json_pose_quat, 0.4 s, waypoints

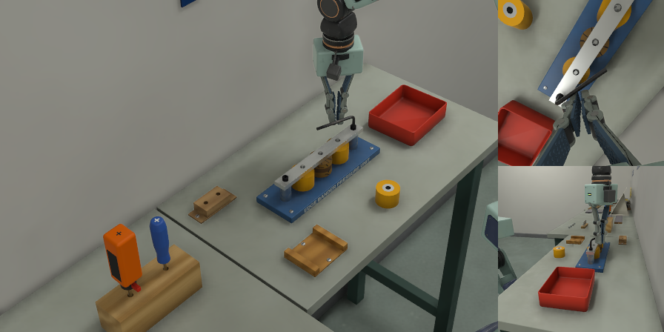R 518 224 106, 0 0 -100, 38 93 0, 4. Base. Camera -704 1002 1199, 69 -32 -65, -45 -89 -4
{"arm": {"position": [0.518, 0.224, 0.106], "rotation": [0.000, -0.191, -0.982, 0.001], "gripper": 0.004}, "base": [0.000, 0.000, 0.000]}

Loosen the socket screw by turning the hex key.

{"arm": {"position": [0.463, 0.186, 0.106], "rotation": [-0.001, -0.191, -0.982, -0.001], "gripper": 0.007}}
